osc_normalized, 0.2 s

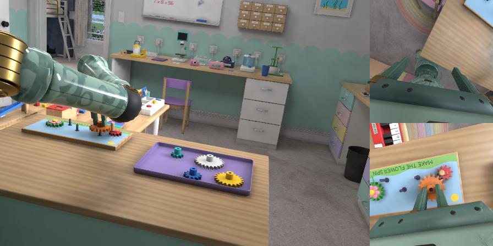R 635 -338 70, 33 -9 -94, -22 -97 1, 21. L 411 34 281, 0 0 -100, 0 -100 0, 110. Base. Camera -544 -539 456, 95 -7 -29, -4 -99 11

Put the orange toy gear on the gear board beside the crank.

[0.002, 0.001, -0.068, 0.000, 0.000, 0.000, 0.99, 0.000, 0.000, 0.000, 0.000, 0.000, 0.000, -1.00, 0.000, 0.000, 0.000]
